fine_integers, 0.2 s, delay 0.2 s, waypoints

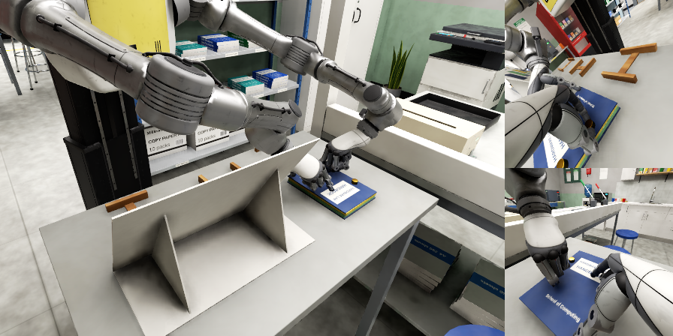R 567 207 38, -1 53 -85, 100 -3 -3, 73, tips 9 -10 132, 16 111 135, 7 47 81, -11 43 72. L 594 308 27, -2 -3 -100, 64 77 -4, 4, tips 17 -37 122, 18 -67 124, 7 -47 73, -11 -44 65. Base. Camera 832 -529 565, -45 70 -55, 82 57 4
56673,20697,3753,-19333,-18587,-5233,7287,879,-1020,13236,1642,11051,13477,652,4723,8062,-1089,4336,7152,59409,30778,2718,-10697,-29475,603,367,1743,-3674,12179,1825,-6665,12360,686,-4658,7253,-1076,-4400,6461,0,0,0

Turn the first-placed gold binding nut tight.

56402,20771,2535,-19266,-18698,-5178,5773,939,-604,13365,1358,9709,13741,629,4693,8110,-1089,4337,7172,59506,30953,2700,-11266,-29192,486,462,1740,-3565,12192,1839,-6573,12243,686,-4664,7366,-1079,-4407,6568,-8,-3,1
